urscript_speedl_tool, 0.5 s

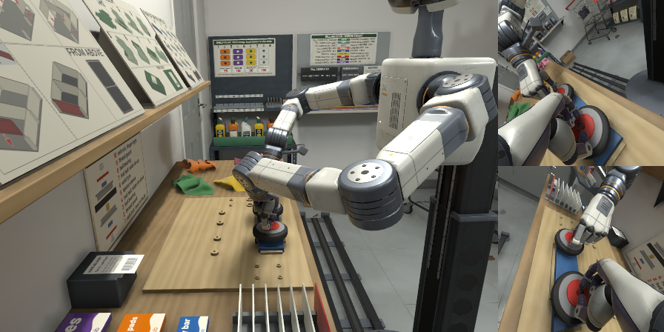R 47 455 1052, 0 100 0, -51 0 -86, 4, tips 13 33 107, 19 59 109, 6 45 63, -10 43 56, -22 42 51. L 48 455 903, 0 100 0, -34 0 -94, 13, tips 18 -27 106, 17 -67 108, 6 -43 72, -10 -40 62, -21 -39 58. Base. Camera 522, -1 29 96, 100 2 0

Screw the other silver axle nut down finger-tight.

speedl(in_tool([0.000, 0.000, 0.000, 0.00, 0.00, 0.00]), a=5) # right
rq_move(220) # right
set_thumb([0.006, -0.008, -0.002]) # right
set_index([-0.003, 0.014, -0.001]) # right
set_middle([0.000, -0.002, 0.021]) # right
set_ring([0.000, -0.003, 0.015]) # right
set_little([0.000, -0.004, 0.013]) # right
speedl(in_tool([0.000, 0.000, 0.000, 0.00, 0.00, 0.00]), a=5) # left
rq_move(222) # left
set_thumb([0.000, 0.000, 0.000]) # left
set_index([0.000, 0.000, 0.000]) # left
set_middle([0.000, 0.000, 0.000]) # left
set_ring([0.000, 0.000, 0.007]) # left
set_little([0.000, 0.001, 0.002]) # left
set_base([0.000, 0.000, 0.000])
